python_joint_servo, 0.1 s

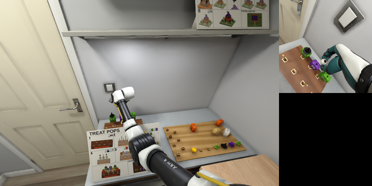R joints 50 -7 62 -2 -74 -4, 681 -152 223, 0 0 -100, 99 14 0, 19, tips 15 27 125, 24 61 126, 7 61 125, -10 41 60, -22 41 55. Torso joints 456. Base. Head -23 33. Camera 75 -38 759, 77 -33 -55, -40 -92 0
arm.servo_j([0.867, -0.127, 1.078, -0.042, -1.298, -0.070])
arm.gripper.move(0.019)
arm.move_thumb(0.015, 0.027, 0.125)
arm.move_index(0.024, 0.061, 0.126)
arm.move_middle(0.007, 0.061, 0.125)
arm.move_ring(-0.010, 0.041, 0.060)
arm.move_little(-0.022, 0.041, 0.055)
torso.move(0.456)
base.move(0.000, 0.000, 0.000)
head.move(-0.409, 0.574)

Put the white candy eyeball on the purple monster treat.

arm.servo_j([0.814, -0.135, 1.109, -0.057, -1.242, -0.076])
arm.gripper.move(0.005)
arm.move_thumb(0.017, 0.033, 0.123)
arm.move_index(0.024, 0.057, 0.124)
arm.move_middle(0.006, 0.060, 0.124)
arm.move_ring(-0.010, 0.041, 0.061)
arm.move_little(-0.021, 0.040, 0.055)
